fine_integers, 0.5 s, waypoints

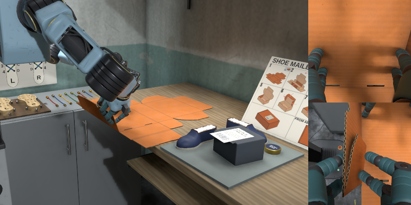R 332 -97 921, 2 57 -82, 100 3 5, 21, tips 18 -22 130, 19 16 128, -19 5 129, -19 -15 129. L 411 59 884, 0 0 -100, -100 -3 0, 112, tips 19 66 131, 19 -67 131, -19 -66 131, -19 66 131. Base. Camera -213 -1202 1376, 53 79 -31, 84 -55 1
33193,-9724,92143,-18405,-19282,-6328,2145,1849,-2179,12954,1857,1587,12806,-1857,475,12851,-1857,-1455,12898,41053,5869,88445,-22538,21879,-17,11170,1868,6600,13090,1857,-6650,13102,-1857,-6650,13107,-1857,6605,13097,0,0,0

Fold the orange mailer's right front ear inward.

33249,-9804,92105,-18421,-19322,-6406,0,1850,-1304,12719,1857,399,12469,-1857,-1381,11955,-1857,385,12194,41043,5923,87739,-22558,21878,24,10149,1882,6552,13167,1857,-6239,13213,-1857,-6216,13283,-1857,6050,13293,15,32,2
